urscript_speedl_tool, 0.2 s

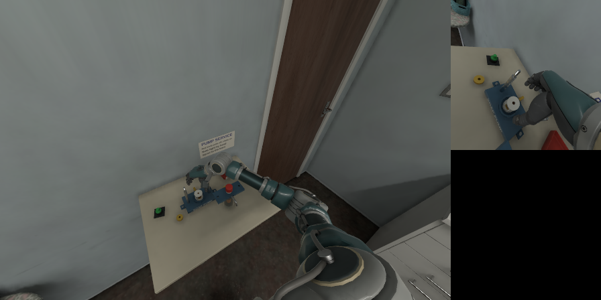R -134 607 434, -9 100 -1, -92 -8 39, 78, tips 15 0 125, 21 94 126, 4 93 126, -12 94 122, -28 95 107. Base. Camera 1622, 0 65 76, 100 0 0

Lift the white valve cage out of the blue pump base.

speedl(in_tool([0.016, 0.008, 0.111, 0.15, -0.33, -0.15]), a=5)
rq_move(47)
set_thumb([0.000, 0.000, 0.000])
set_index([0.000, 0.000, 0.000])
set_middle([0.000, 0.000, 0.000])
set_ring([0.000, 0.000, 0.000])
set_little([0.000, 0.000, 0.000])
set_base([0.000, 0.000, 0.00])
